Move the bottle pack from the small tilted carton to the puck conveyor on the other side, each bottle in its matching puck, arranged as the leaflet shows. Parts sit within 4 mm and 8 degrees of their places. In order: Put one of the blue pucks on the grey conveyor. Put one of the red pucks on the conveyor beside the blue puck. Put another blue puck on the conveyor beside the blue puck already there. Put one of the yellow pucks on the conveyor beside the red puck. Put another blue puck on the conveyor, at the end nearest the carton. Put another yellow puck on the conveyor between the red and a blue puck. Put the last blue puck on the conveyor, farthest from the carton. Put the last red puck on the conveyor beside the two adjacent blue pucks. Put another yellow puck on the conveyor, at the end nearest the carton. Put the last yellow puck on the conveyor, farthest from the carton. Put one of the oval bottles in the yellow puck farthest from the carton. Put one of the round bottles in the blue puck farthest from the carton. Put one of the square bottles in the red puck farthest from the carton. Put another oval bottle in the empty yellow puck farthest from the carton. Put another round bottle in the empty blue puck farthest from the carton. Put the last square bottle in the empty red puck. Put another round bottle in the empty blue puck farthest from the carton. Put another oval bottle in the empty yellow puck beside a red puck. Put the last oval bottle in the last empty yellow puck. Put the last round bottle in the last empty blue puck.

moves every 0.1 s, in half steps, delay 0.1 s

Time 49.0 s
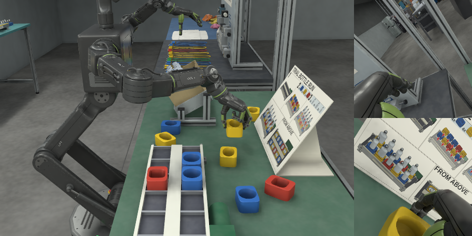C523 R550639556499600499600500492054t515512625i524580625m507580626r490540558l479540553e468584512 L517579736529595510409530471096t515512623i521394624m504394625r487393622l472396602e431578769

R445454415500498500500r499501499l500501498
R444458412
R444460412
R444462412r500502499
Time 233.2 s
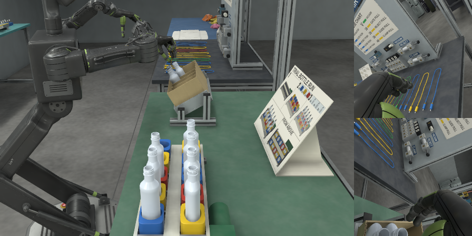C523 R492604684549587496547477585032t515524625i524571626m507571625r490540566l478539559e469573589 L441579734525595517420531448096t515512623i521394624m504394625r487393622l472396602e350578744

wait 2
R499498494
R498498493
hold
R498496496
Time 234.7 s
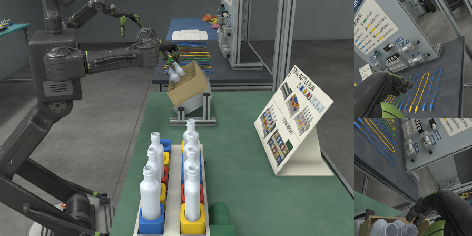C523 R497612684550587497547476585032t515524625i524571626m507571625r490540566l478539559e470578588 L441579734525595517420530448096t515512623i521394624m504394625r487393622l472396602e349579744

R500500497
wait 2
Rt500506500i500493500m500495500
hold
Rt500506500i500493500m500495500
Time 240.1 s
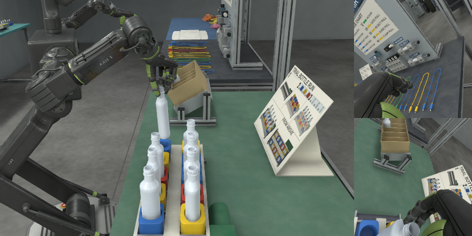C523 R485588507504600500552498585015t515531624i525561626m506561625r490543556l478542551e410577483 L440579734526595517420531448096t515512623i521394624m504394625r487393622l472396602e349578744

R492534445499500504500
R496530473498500503500
R501518493
hold
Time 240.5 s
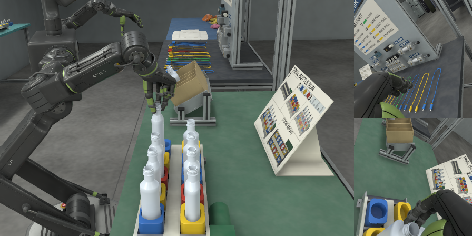C523 R482596494500600500552500585015t515531624i524562626m506561625r490543556l478542551e407578482 L440579733526595517420531448096t515512623i521394624m504394625r487393622l472396602e349579744

hold
hold
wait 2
R500498503
R502498507
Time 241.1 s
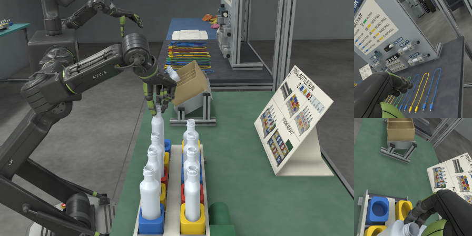C523 R483596494500600499552501585015t515531624i524562626m506561625r490543556l478542551e407578482 L440579733526595517420531448096t515512623i521394624m504394625r487393622l472396602e349579744

hold
hold
hold
R500508503507496501500
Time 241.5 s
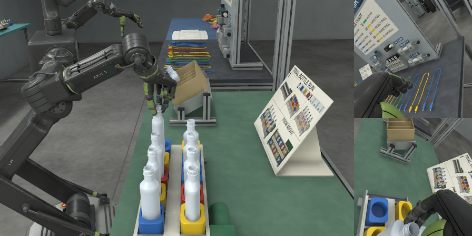C523 R483596495500600499552501585015t515531624i524562626m506561625r490543556l478542551e407578482 L440579734526595517420531448096t515512623i521394624m504394625r487393622l472396602e349579744

R500520503512494502500
R499526502509496502500
R499530502
R500532503
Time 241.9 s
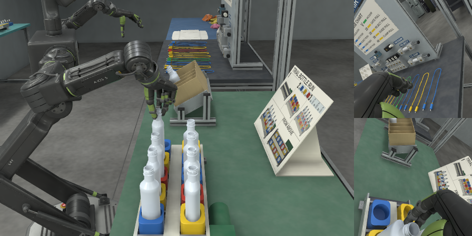C523 R483600495499600505550496587015t515531624i524562626m506561625r490543556l478542551e407578482 L440579733526595517420531448096t515512623i521394624m504394625r487393622l472396602e349579744

R500532503
R500528500
R500522500
hold
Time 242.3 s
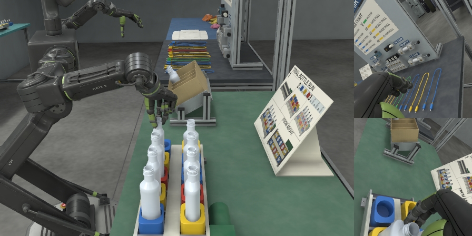C523 R483607495499600505550496587015t515531624i524562626m506561625r490543556l478542551e404578482 L440579734526595517420531448096t515512623i521394624m504394625r487393622l472396602e349579744

R500502503
Rt502523492
hold
Rt502517495i497487496m500494498
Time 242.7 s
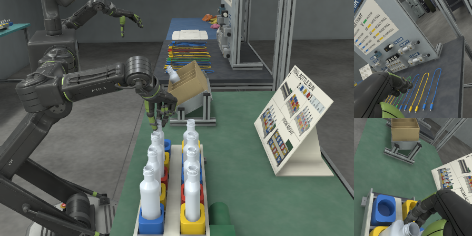C523 R483609495499600505550496587015t515531624i524562626m506561625r490543556l478542551e404578482 L440579734526595517420531448096t515512623i521394624m504394625r487393622l472396602e349579744

Rt501506499i499496499m500498500
Rt500499500i500501500m500501500
Rt500497500i500503500m500503500
Rt500496500i500505500m500505500
Rt501492500i500510499m500510500r500498504l500498504
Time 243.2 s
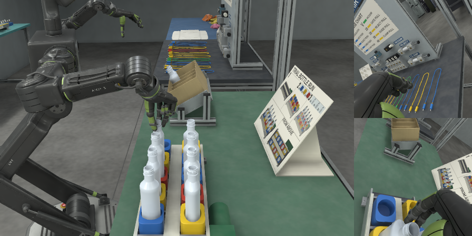C523 R483609495499600505550496587020t515528625i524564626m506563625r490543556l478542551e404578482 L440579734526595517420531448096t515512623i521394624m504394625r487393622l472396602e349579744

Rt500495500i500507499m500507500r500499504l500499503
Ri499503499r500498507l501498506
Rl501500503
Ri500499500r500500504l500500503
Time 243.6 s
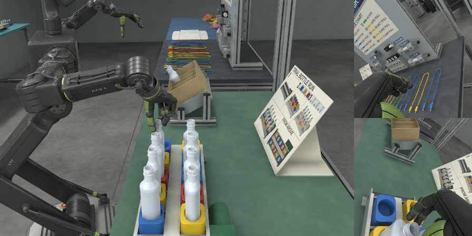C523 R483609495499600505550496587033t515523625i524572625m506571625r490541562l478540556e404578482 L440579734526595517420531448096t515512623i521394624m504394625r487393622l472396602e349579744

R500496500i500499500r500500502l500500502
R500482500r500500502
R502468504
R503458522r500500501l501500501
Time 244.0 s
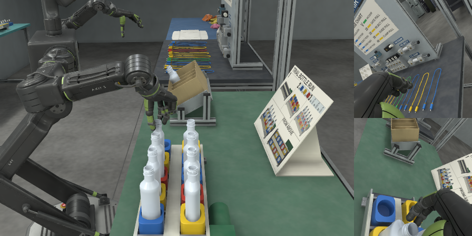C523 R483606495499600505550496587033t515523625i524571625m506571625r490540565l478540558e404578482 L440579733526595517420531448096t515512623i521394624m504394625r487393622l472396602e349579744

R500456546500500497500r500500501
R499470576499500494500
R497488600499500494500
R498500611499502494500
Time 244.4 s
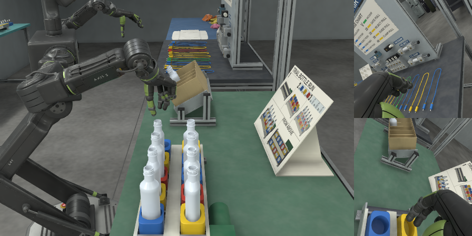C523 R483599507501600504550495587033t515523625i524571625m506571625r490540566l479540559e404578482 L440579733526595517420531448096t515512623i521394624m504394625r487393622l472396602e349579744

R499502614501502493500e501504498
R497502613500500490500e510506497
R497502613500500490500
R497502613500500490500
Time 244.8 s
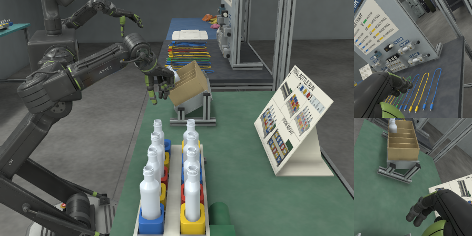C523 R483600532507600503550494586033t515523625i524571625m506571625r490540566l479540559e405578482 L440579734526595517420531448096t515512623i521394624m504394625r487393622l472396602e349579744

R497504613500500490500
R498502611500500490500
R498502611500502490500
R498502611500502490500
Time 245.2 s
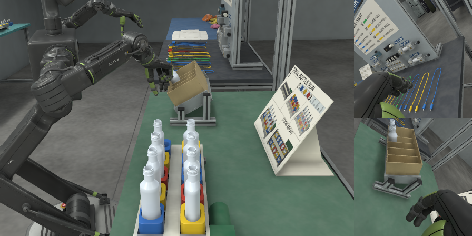C523 R483601556514599502550491586033t515523625i524571625m506571625r490540566l479540559e413578483 L440579734526595517420531448096t515512623i521394624m504394625r487393622l472396602e349579744

R497502613500500490500
R497502613500500490500
R497502610500500490500e593492551
R497502610500500487500
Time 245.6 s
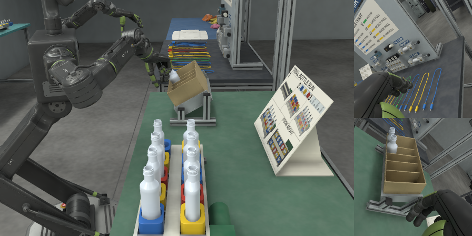C523 R483601581521598501550488586033t515523625i524571625m506571625r490540566l479540559e432578490 L440579734526595517420531448096t515512623i521394624m504394625r487393622l472396602e349579744

R497500610500502487500
R496502612500502490500
R497502610500502490500
R498502608499500489500
